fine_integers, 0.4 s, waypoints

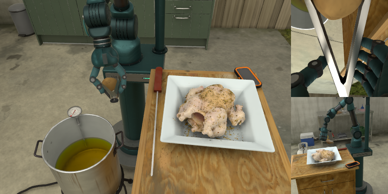R 495 33 983, 36 13 -92, -32 95 1, 48, tips 0 -30 144, 35 41 147, 12 38 147, -12 35 146, -35 33 146. Camera 1135 250 1534, -73 -10 -67, -11 99 -3
49458,3253,98286,-4385,27169,949,4822,0,-2967,14366,3455,4088,14668,1152,3810,14674,-1151,3540,14616,-3454,3268,14599

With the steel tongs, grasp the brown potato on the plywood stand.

54918,-9583,91027,2290,27235,-484,3351,0,-699,13621,3454,3192,14568,1152,2869,14505,-1152,2503,14448,-3454,2373,14445
